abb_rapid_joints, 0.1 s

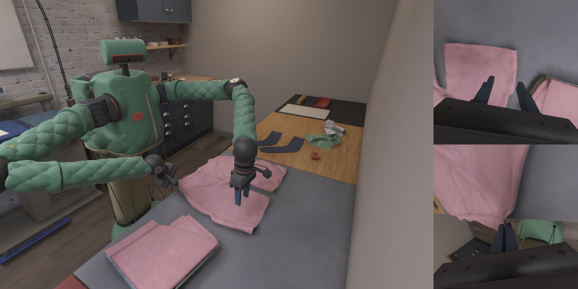R joints 96 65 -119 140 -95 39 -111, 485 -150 30, 0 58 -82, 0 -82 -58, 3. L joints 100 2 -106 69 -75 79 58, 868 -200 139, 0 0 -100, -9 -100 0, 48. Torso joints 620. Base. Camera 1142 -834 709, -47 76 -45, 85 52 0
T_ROB_R: MoveAbsJ [96.3,65.1,-118.9,139.6,-94.7,39.3,-110.8], vmax, fine, tool0;
T_ROB_R: g_MoveTo 3.2;
T_ROB_L: MoveAbsJ [100.4,2.4,-106.1,68.8,-74.9,79.1,58.5], vmax, fine, tool0;
T_ROB_L: g_MoveTo 48.2;
Set_torso [620.4];
Set_base [0.0,0.0,0.0];

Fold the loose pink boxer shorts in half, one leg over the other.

T_ROB_R: MoveAbsJ [96.3,65.0,-118.9,139.6,-94.7,39.3,-110.7], vmax, fine, tool0;
T_ROB_R: g_MoveTo 0.0;
T_ROB_L: MoveAbsJ [98.8,-1.3,-106.5,63.0,-75.0,78.9,60.3], vmax, fine, tool0;
